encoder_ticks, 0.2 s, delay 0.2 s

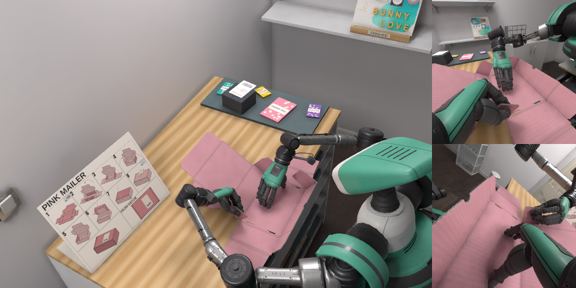R joints 74 41 -58 106 93 -75 -36, 471 -37 874, 2 2 -100, -4 100 2, 96, tips 15 -11 123, 21 104 125, 4 106 124, -12 107 122, -28 105 102. L joints 94 40 -77 66 136 -94 -45, 511 136 930, -55 -16 -82, -10 99 -13, 0, tips 15 -37 125, 21 -52 126, 4 -53 125, -12 -52 122, -28 -53 109. Torso joints 172. Base. Camera -125 856 2173, 51 -52 -69, -76 -64 -8
2885,2509,1389,3249,3105,1196,1634,96,15,-11,123,21,104,125,4,106,124,-12,107,122,-28,105,102,3116,2501,1167,2802,3593,980,1532,0,15,-37,125,21,-52,126,4,-53,125,-12,-52,122,-28,-53,109,172,0,0,2048

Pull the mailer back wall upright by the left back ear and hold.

2884,2501,1373,3235,3092,1187,1633,96,15,-11,124,21,104,125,4,105,126,-13,107,122,-28,104,102,3114,2509,1163,2824,3584,997,1558,0,17,-56,118,20,-42,122,4,-49,123,-12,-48,121,-27,-49,109,171,0,0,2048
